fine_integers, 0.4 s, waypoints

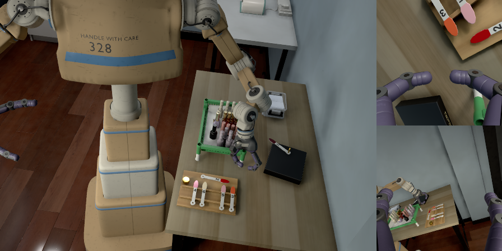R 427 -247 478, 23 97 -7, 87 -24 -43, 126, tips 0 -74 146, 0 74 147. L 299 443 96, 30 11 -95, -72 -62 -30, 21, tips 0 21 129, 0 -17 129. Base. Camera 1113 33 1123, -71 15 -69, 14 99 7
42720,-24682,47811,-15762,-7524,-10201,12610,0,-7438,14612,0,7362,14675,29943,44261,9647,-26226,12273,-3360,2143,0,2133,12911,0,-1670,12917,0,0,0

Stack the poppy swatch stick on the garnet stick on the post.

42725,-24683,47805,-15759,-7529,-10207,12610,0,-7437,14613,0,7361,14675,27782,35343,7585,-23285,20314,-3202,2398,0,2077,13007,0,-1994,13037,8,9,-1
